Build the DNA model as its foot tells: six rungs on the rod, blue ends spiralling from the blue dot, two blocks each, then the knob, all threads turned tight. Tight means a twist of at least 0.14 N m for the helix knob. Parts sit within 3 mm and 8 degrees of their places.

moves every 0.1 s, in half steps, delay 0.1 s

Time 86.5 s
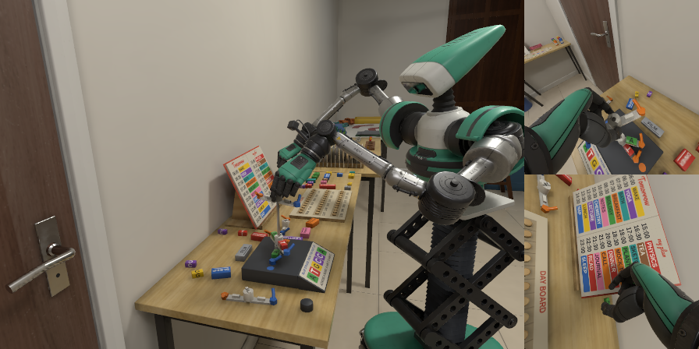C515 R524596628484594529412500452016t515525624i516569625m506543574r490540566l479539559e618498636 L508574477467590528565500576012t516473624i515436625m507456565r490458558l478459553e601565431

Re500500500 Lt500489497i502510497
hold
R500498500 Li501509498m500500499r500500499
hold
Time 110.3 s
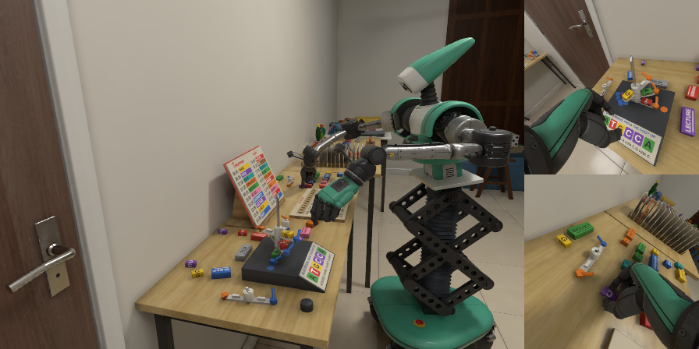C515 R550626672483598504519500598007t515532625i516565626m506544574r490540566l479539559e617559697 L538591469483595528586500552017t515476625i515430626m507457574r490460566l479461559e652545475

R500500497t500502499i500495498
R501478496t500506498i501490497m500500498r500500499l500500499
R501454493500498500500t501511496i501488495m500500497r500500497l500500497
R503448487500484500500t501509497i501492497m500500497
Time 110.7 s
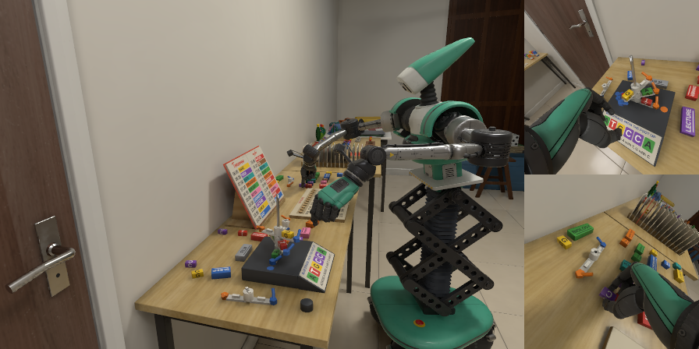C515 R550623671483598503519500598005t515532624i516561626m506544573r490540565l479539559e617558697 L538591469483595528586500552017t515476625i515430626m507457574r490460566l479461559e652545475

R505456481500470500500t501506499i501496499m500500497r500500497l501500497
R507462478500456500500m500500497r500500497
R506466477500448500500m500500497l500501498
R507466475500444500500t501506498i501494498m500500497r500501498
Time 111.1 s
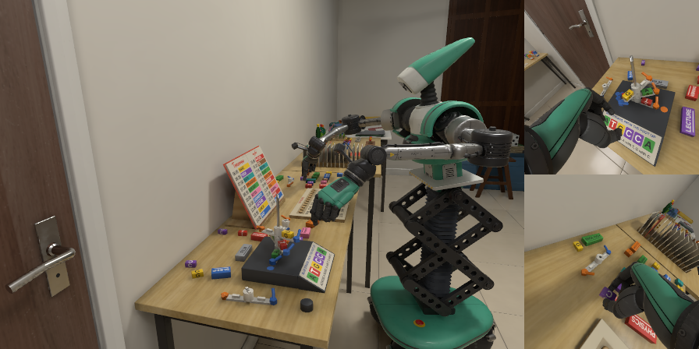C515 R551613667483598499493500600005t515533625i516562626m506544569r490540561l479539555e618553701 L538591469483595528586500552017t515476625i515430626m507457574r490460566l479461559e652545475

R508468473500442500500t500505498i500494498l500501499
R507468472500442500500t501505498
R507468472500444500500i500495499r499501499
R507470472499444502500
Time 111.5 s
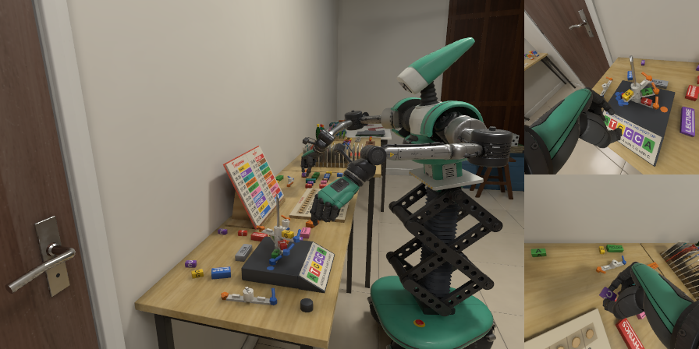C515 R552606661485599492452499588005t515532624i515562625m506544567r490541560l479541554e624548708 L538591469483595528586500552017t515476625i515430626m507457574r490460566l479461559e652545475

R507470472497444500500
R507470472498444499500t501506498i501493498
R507468472500444500500t501505499i501494499m500500499
R505470474499448502500
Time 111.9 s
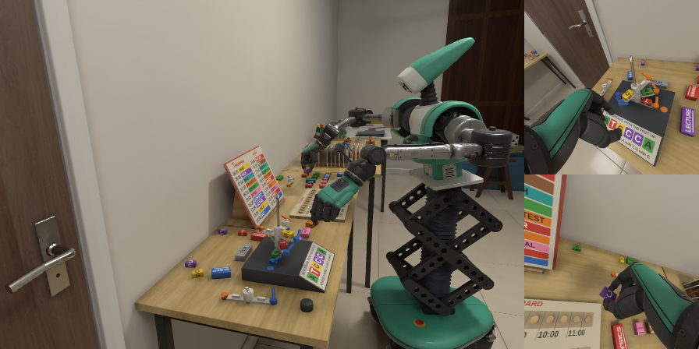C515 R554600654490599486420500560005t515533624i515562626m506544567r490541559l479541554e630545714 L538591469483595528586500552017t515476625i515430626m507457574r490460566l479461559e652545475

R506476477499454502500
R503486487500472500500
hold
hold
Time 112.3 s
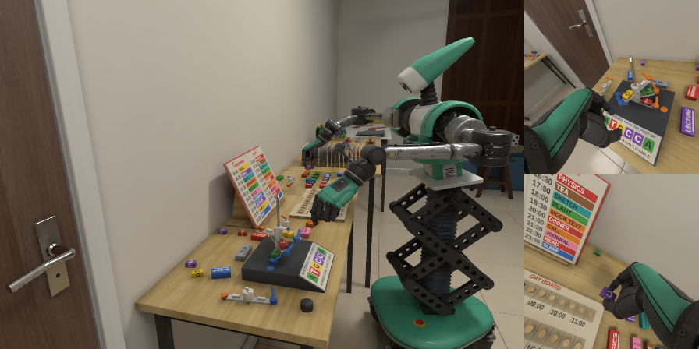C515 R555596650494599484407500536005t515532624i516562626m506544566r490541559l479541554e634543717 L538591469483595528586500552017t515476625i515430626m507457574r490460566l479461559e652545475

hold
B501502501
B504506502
B508513505
R498500496 B512521507
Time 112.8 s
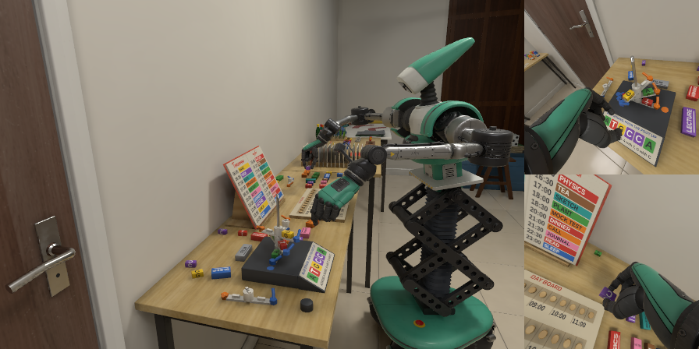C515 R554596649494598484407500536005t515532624i516562626m506544566r490541559l479541554e633543716 L538590468483595528585500552017t515476625i515430626m507457574r490460566l479461559e652545473

B517529510
B521535512
B524540514
B526545516
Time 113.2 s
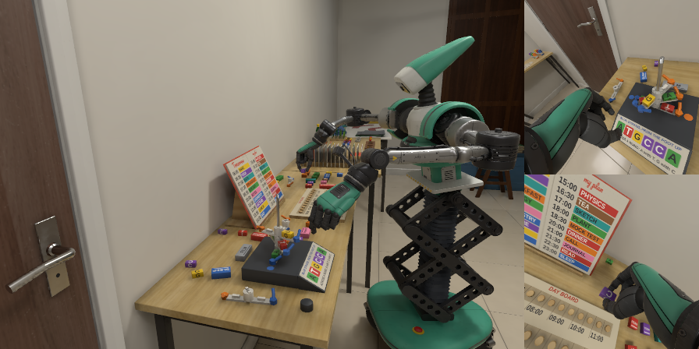C515 R545596634494598484406500533005t515532624i516562626m506544566r490541559l479541554e622543703 L534590452482595527584500554017t515476625i515430626m507457574r490460566l479461559e648545461

B529550518
B531553519
B533556520
B534559521
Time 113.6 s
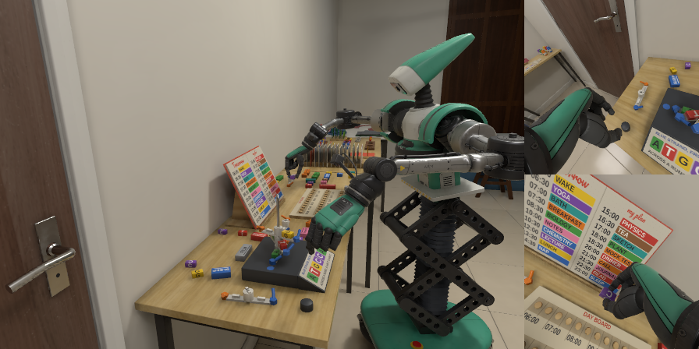C515 R530596606495598483404500528005t515532624i516562626m506544566r490541559l479541554e603543679 L528590424481595526581500559017t515476625i515430626m507457574r490460566l479461559e641545439

B535561521
B535561521
B535560521
B534558521
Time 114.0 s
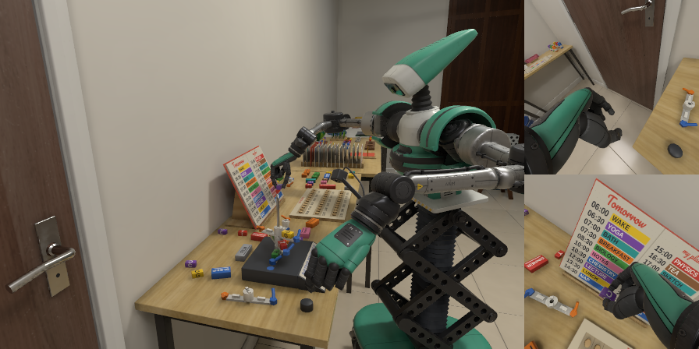C515 R513596570496599483402500522005t515532624i516562626m506544566r490541559l479541554e581543648 L522591388479595525577500564017t515476625i515430626m507457574r490460566l479461559e635545411

B533556520
B531553519
B529550517
B526545515
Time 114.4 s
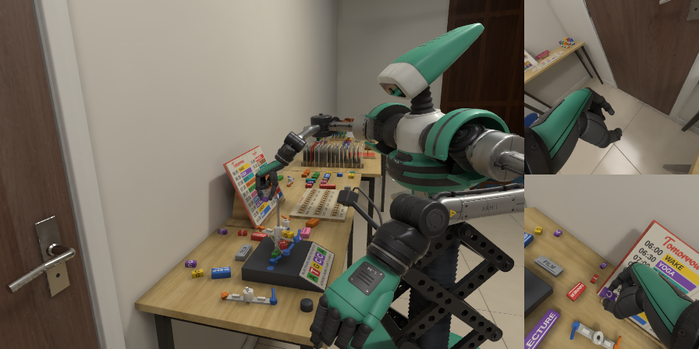C515 R499596535498599483401500516005t515532624i516562626m506544566r490541559l479541554e563543617 L520591355478595524573500568017t515476625i515430626m507457574r490460566l479461559e631545384

B523539514
B519533512
B516527510
B512520507
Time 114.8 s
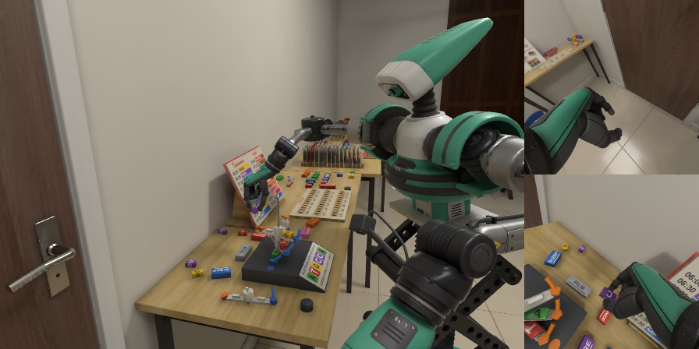C515 R490596510498599483401500511005t515532624i516562626m506544566r490541559l479541554e551543595 L519591330477595523570500572017t515476625i515430626m507457574r490460566l479461559e629545365

B508513505
hold
hold
hold
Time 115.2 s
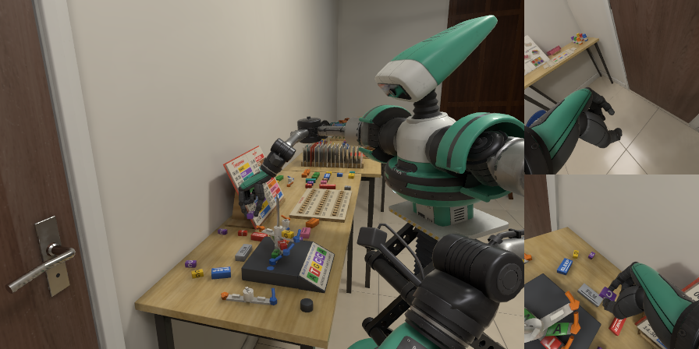C515 R488596501499599483400500510005t515532624i516562626m506544566r490541559l479541554e546543587 L519591322477595523569499573017t515476625i515430626m507457574r490460566l479461559e628545358

L500496503
hold
hold
hold
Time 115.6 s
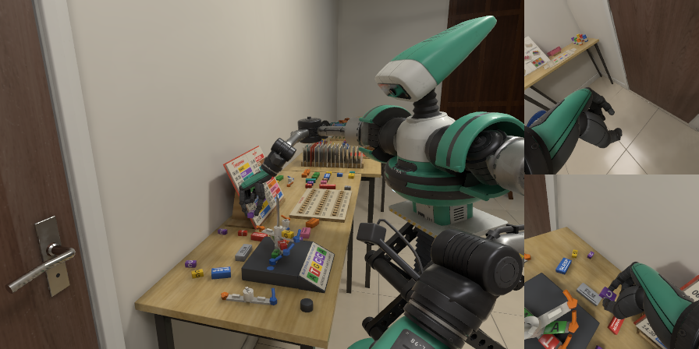C515 R488596502498599483400500510005t515532624i516562626m506544566r490541559l479541554e547543587 L519591323477595522569500573017t515476625i515430626m507457574r490460566l479461559e628545358

hold
R501484498500480500500 L495502526
R503470492500460500500 L488508554502502501500
R511470483499448502500i501494498m500500501 L483512580
